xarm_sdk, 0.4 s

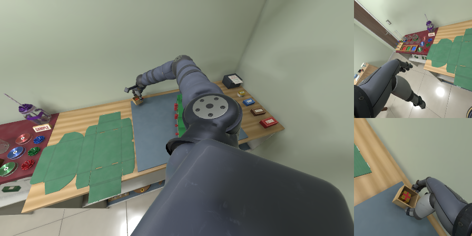R 610 -563 70, 1 1 -100, 92 -40 1, 44, tips 15 17 124, 24 76 125, 6 76 125, -10 40 60, -21 39 54. L 460 180 397, 0 0 -100, -100 0 0, 96, tips 15 12 123, 21 -106 124, 4 -106 125, -13 -107 122, -28 -104 102. Base. Head -66 52. Camera 81 -69 682, 24 -56 -79, -92 -40 0
right.set_servo_cartesian([610.1, -563.4, 69.8, 179.7, -0.5, 66.5])
right.set_gripper_position(391)
right.move_thumb(14.9, 17.1, 124.3)
right.move_index(23.9, 76.2, 125.2)
right.move_middle(6.0, 76.2, 125.1)
right.move_ring(-9.9, 39.9, 60.2)
right.move_little(-20.6, 39.3, 54.5)
left.set_servo_cartesian([460.3, 179.9, 397.0, 179.9, 0.0, -89.9])
left.set_gripper_position(850)
left.move_thumb(15.1, 12.0, 123.1)
left.move_index(21.1, -105.7, 124.2)
left.move_middle(4.0, -106.2, 125.3)
left.move_ring(-12.5, -106.9, 121.5)
left.move_little(-28.1, -104.4, 102.2)
base.move(0.0, 0.0, 0.0)
head.move(-66.5, 52.3)

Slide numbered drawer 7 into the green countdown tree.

right.set_servo_cartesian([587.2, -533.0, 114.7, 178.0, -2.4, 88.0])
right.set_gripper_position(262)
right.move_thumb(16.8, 41.6, 118.3)
right.move_index(22.5, 62.7, 122.7)
right.move_middle(5.7, 63.8, 121.5)
right.move_ring(-9.8, 41.4, 56.4)
right.move_little(-20.7, 40.4, 52.2)
left.set_servo_cartesian([459.7, 179.9, 397.2, 180.0, 0.0, -89.9])
